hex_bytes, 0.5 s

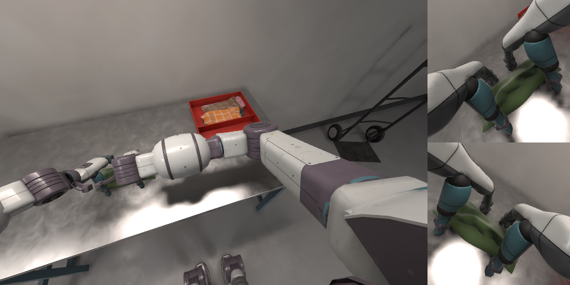R -348 651 299, -8 100 -2, -42 -1 91, 118, tips 21 -11 152, 30 126 154, 6 127 155. L -456 652 272, 7 100 1, 2 1 -100, 118, tips 21 11 153, 30 -127 154, 6 -128 154. Base. Head -14 54. Camera 673, 0 81 58, 100 0 0

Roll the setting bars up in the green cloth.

80080080080080080015D8018228007FF7DE8028007ED7FF8008008008008008001C880779C81A7FF83D80E801824808800800800800800
